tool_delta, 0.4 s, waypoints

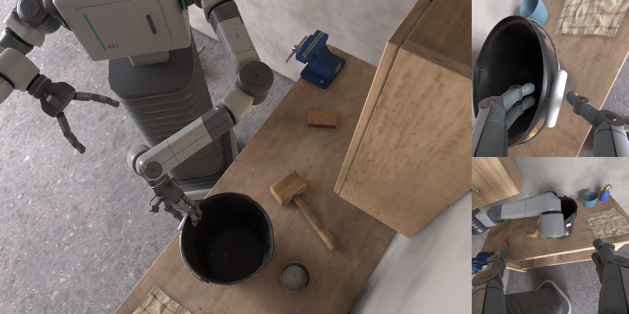R -454 877 518, 68 64 -36, -61 23 -76, 126, tips 0 -75 146, 12 74 147, -12 74 147. L -257 1146 338, 39 78 -48, -81 54 21, 48, tips 0 33 146, 12 -32 147, -12 -32 147. Camera 1381, -9 90 42, 100 10 0

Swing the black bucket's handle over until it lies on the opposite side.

R501500500500500500500 L504482499500500500499t500500500i500500500m500500500
